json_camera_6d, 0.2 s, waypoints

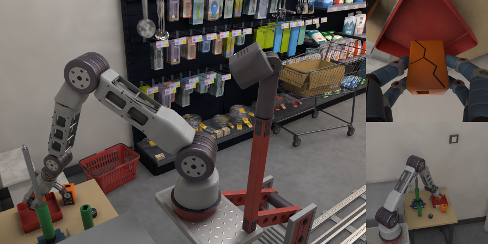R -596 305 1211, -56 67 48, -20 45 -87, 47, tips 19 -30 146, 18 32 146, -18 32 146, -18 -31 146. Camera 926, 0 -89 -46
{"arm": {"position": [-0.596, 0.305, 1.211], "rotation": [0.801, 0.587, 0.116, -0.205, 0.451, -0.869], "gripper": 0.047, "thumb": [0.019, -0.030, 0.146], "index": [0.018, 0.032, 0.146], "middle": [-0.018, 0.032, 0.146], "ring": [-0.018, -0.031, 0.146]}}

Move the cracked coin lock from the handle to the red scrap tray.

{"arm": {"position": [-0.596, 0.344, 1.230], "rotation": [0.803, 0.583, 0.124, -0.199, 0.458, -0.866], "gripper": 0.032, "thumb": [0.018, 0.002, 0.132], "index": [0.018, -0.014, 0.123], "middle": [-0.018, -0.015, 0.124], "ring": [-0.018, 0.014, 0.124]}}
